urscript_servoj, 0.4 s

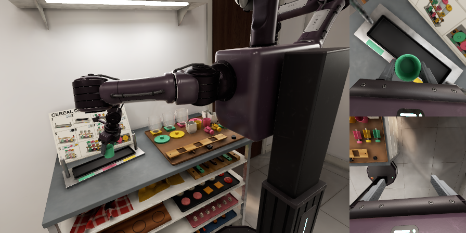R joints 7 144 -8 103 -77 52 98, 361 -468 1211, 0 0 -100, 7 -100 0, 110. L joints 99 75 -117 94 -60 -20 -30, 512 501 904, 30 29 -91, 69 -72 0, 56. Torso joints 747. Base. Camera -351 521 1355, 84 -40 -36, -46 -88 -8
servoj([0.1235, 2.5078, -0.1368, 1.7907, -1.3450, 0.9094, 1.7047]) # right
rq_move(0) # right
servoj([1.7362, 1.3031, -2.0364, 1.6355, -1.0544, -0.3571, -0.5155]) # left
rq_move(126) # left
set_torso([0.747])
set_base([0.000, 0.000, 0.0000])

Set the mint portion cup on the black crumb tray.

servoj([1.6848, 1.2653, -2.0340, 1.3121, -0.9890, -0.2372, -0.6038]) # left
rq_move(136) # left
set_base([0.000, 0.000, -0.0002])
